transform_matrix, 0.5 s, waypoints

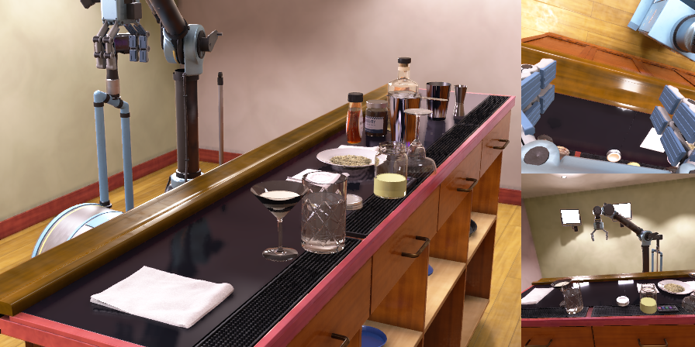R 463 -412 322, -1 -1 -100, -23 97 0, 116. Camera 1801 -1572 576, -60 75 -29, 78 62 -1
matrix: -0.974 -0.226 -0.010 0.463 -0.226 0.974 -0.006 -0.412 0.011 -0.003 -1.000 0.322; gripper: 0.116

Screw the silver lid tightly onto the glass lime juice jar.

matrix: -0.813 -0.582 -0.007 0.569 -0.582 0.813 -0.002 -0.350 0.007 0.003 -1.000 0.278; gripper: 0.112
